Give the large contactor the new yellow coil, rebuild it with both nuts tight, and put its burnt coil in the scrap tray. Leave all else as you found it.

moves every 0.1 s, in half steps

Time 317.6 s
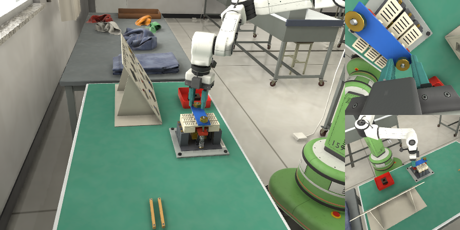C529 R529632500500600500405500530035e575552570

R500498500500388500500
R500498500500390500500e491472496
R500498500500390500500
R500500500500388500500
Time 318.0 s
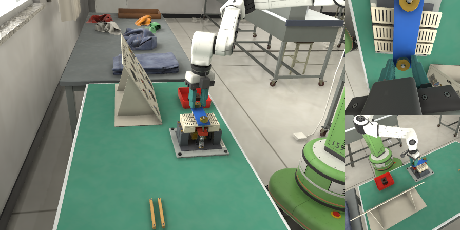C529 R529632499500600500413500451035e573546569

R500500502500388500500e491474496
R502498500500388500500
R500498500500388500500
R500498500500388500500e494476493
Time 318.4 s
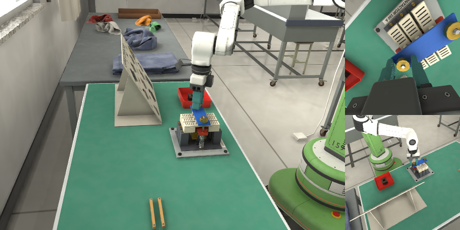C529 R530632499500600500478500403035e571542568

R500500500500388500500
R500500500500388500500
R500500500500388500500e494478493
R500498500500396500500
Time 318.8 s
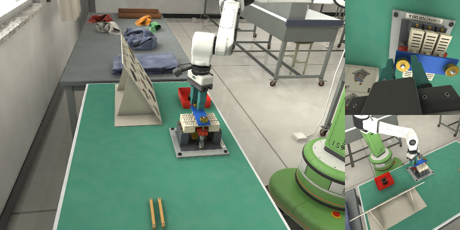C529 R529632500500600500556500417035e570537566

R500498500500434500500
hold
R500500502500496500500
R500500502500500500465
